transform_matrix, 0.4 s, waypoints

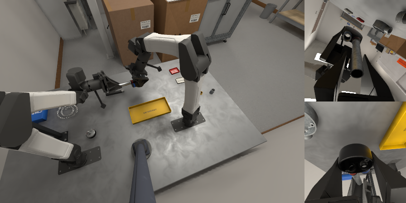R 364 -100 96, -11 50 -86, -98 -19 1, 64. L 353 22 118, 18 -97 -18, 91 23 -33, 35. Camera -96 -22 630, 48 -17 -86, -33 -94 0
right matrix: 0.159 -0.981 -0.108 0.364 -0.843 -0.192 0.502 -0.100 -0.514 0.011 -0.858 0.096; gripper: 0.064
left matrix: -0.365 0.913 0.183 0.353 0.100 0.234 -0.967 0.022 -0.925 -0.335 -0.177 0.118; gripper: 0.035

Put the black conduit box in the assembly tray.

right matrix: 0.159 -0.981 -0.108 0.364 -0.843 -0.192 0.503 -0.100 -0.515 0.011 -0.857 0.096; gripper: 0.054
left matrix: -0.938 0.297 0.180 0.350 -0.111 0.233 -0.966 0.021 -0.329 -0.926 -0.186 0.116
